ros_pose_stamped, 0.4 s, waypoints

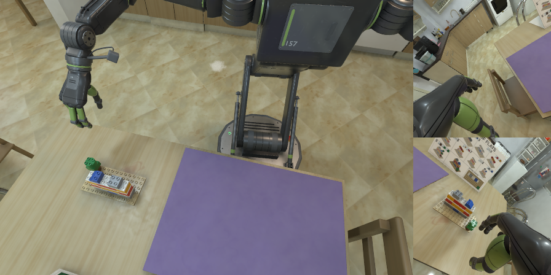R 347 -633 174, 1 -1 -100, 99 -17 1, 60, tips 15 9 125, 24 84 126, 7 84 125, -10 40 66, -21 39 60. L 445 284 305, 0 0 -100, -100 0 0, 96, tips 15 12 123, 21 -106 124, 4 -106 125, -13 -107 122, -28 -104 102. Base. Camera 746 -232 738, -53 -7 -85, -11 99 -1
right_pose: {position: {x: 0.3475, y: -0.6327, z: 0.1744}, orientation: {x: 0.763, y: 0.646, z: -0.002, w: 0.007}}
right_gripper: {position: 0.0598}
right_thumb: {thumb_x: 0.0151, thumb_y: 0.0094, thumb_z: 0.1247}
right_index: {index_x: 0.0239, index_y: 0.0845, index_z: 0.1258}
right_middle: {middle_x: 0.0066, middle_y: 0.0840, middle_z: 0.1251}
right_ring: {ring_x: -0.0098, ring_y: 0.0401, ring_z: 0.0658}
right_little: {little_x: -0.0212, little_y: 0.0388, little_z: 0.0595}
left_pose: {position: {x: 0.4452, y: 0.2842, z: 0.3053}, orientation: {x: 0.707, y: -0.707, z: 0.001, w: 0.002}}
left_gripper: {position: 0.0960}
left_thumb: {thumb_x: 0.0150, thumb_y: 0.0120, thumb_z: 0.1231}
left_index: {index_x: 0.0211, index_y: -0.1057, index_z: 0.1242}
left_middle: {middle_x: 0.0040, middle_y: -0.1062, middle_z: 0.1253}
left_ring: {ring_x: -0.0126, ring_y: -0.1069, ring_z: 0.1215}
left_little: {little_x: -0.0281, little_y: -0.1044, little_z: 0.1022}
base: {forward: 0.0000, left: 0.0000, turn_left: 0.000}

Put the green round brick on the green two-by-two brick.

finished: true
